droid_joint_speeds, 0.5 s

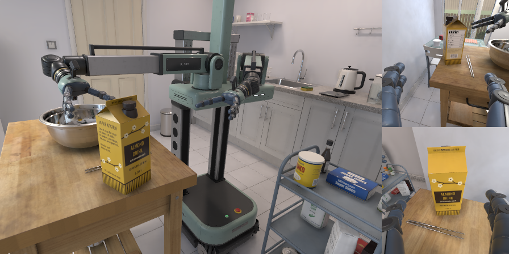R joints 87 90 264 66 -106 -8, 299 -777 196, 86 32 -39, 35 -93 2, 126, tips 0 -75 146, 12 74 147, -12 74 147. L joints -48 82 43 76 -31 7, 406 -403 169, 20 -95 -24, -98 -20 -2, 126, tips 0 75 145, 12 -74 147, -12 -74 147. Torso joints 684. Camera 985 -902 386, -77 53 -36, 56 83 5

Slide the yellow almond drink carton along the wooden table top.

[0.00, -0.01, 0.001, 0.01, 0.01, 0.01, 0.00, 0.000, 0.000, 0.000, 0.000, 0.000, 0.000, 0.000, 0.000, 0.000, -0.23, 0.00, 0.078, -0.05, 0.22, 0.13, 0.00, 0.000, 0.000, 0.000, 0.000, 0.000, 0.000, 0.000, 0.000, 0.000, 0.000]
